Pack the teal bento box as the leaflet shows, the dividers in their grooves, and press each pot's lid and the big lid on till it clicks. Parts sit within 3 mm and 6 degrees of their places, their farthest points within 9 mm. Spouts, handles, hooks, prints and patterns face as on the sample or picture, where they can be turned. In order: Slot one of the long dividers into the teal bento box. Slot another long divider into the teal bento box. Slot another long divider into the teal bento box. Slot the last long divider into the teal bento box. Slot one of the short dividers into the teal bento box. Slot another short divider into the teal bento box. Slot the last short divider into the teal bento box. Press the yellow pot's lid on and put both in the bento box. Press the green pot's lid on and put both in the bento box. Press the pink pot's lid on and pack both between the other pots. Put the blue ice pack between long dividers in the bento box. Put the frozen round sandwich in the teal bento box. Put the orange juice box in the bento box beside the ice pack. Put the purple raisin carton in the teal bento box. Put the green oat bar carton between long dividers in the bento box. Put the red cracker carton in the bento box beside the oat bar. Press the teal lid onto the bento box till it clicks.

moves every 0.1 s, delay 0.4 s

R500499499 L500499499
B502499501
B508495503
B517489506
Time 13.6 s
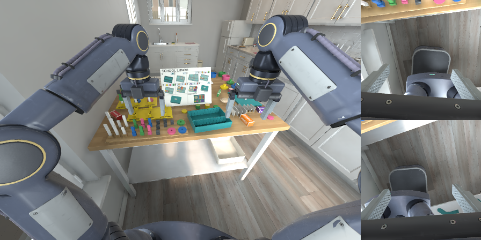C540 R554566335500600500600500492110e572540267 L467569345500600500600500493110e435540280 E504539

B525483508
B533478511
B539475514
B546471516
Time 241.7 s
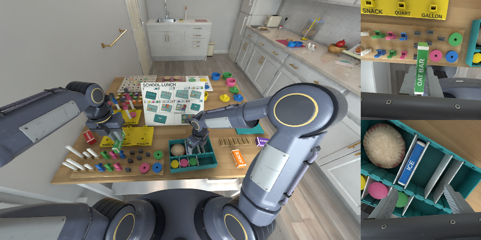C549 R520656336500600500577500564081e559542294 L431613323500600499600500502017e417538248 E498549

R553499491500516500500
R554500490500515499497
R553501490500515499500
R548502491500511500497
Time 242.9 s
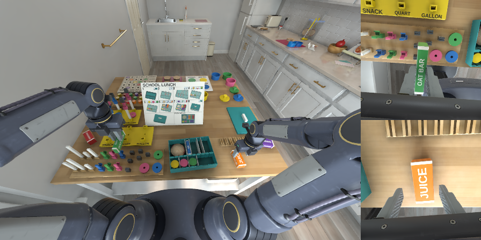C549 R581659326500600500599500512063e577540276 L431613323500600499600500502017e417538248 E498549

R500500499
R500503500
R500507500
R501513500
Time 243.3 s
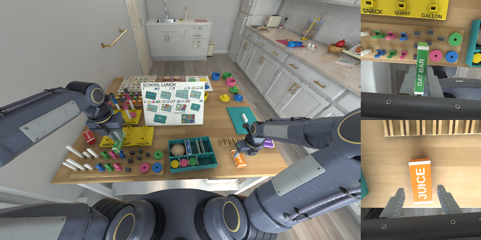C549 R582659326500600500599500513057e577540276 L431613323500600499600500502017e417538248 E498549

R501517500
R500514499
R500509499
R500504499
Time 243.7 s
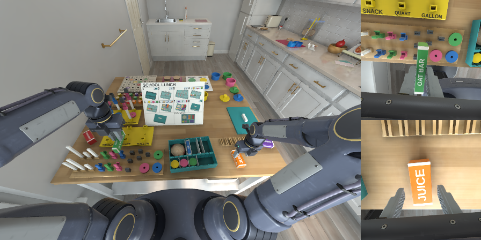C549 R582661326500600500599500512057e577540278 L431613323500600499600500502017e417538248 E498549

hold
hold
R500499499500500500497
hold
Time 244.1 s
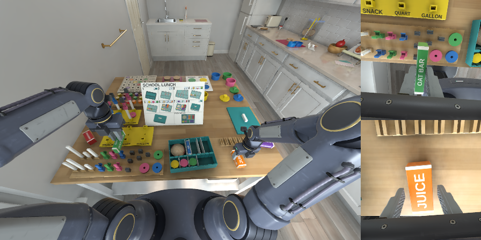C549 R582666326500600500599500512057e578542283 L431613323500600499600500502017e417538248 E498549

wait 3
R500500499501500500497
hold
R500499499500500500497
hold
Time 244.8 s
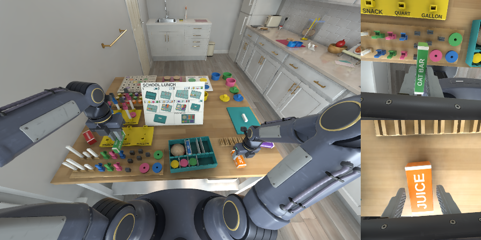C549 R582667326500600500599500512054e578543284 L431613323500600499600500502017e417538248 E498549

R500499499500500500497
hold
R500500499500500500497
hold
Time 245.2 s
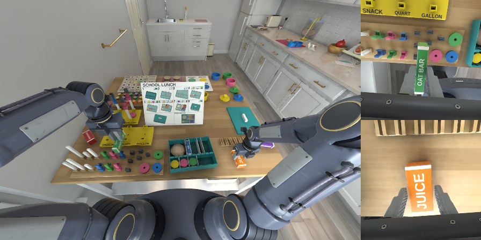C549 R582667326500600500599500512048e578543284 L431613323500600499600500502017e417538248 E498549

R500499499500500500497
hold
R500499499500500500497
hold
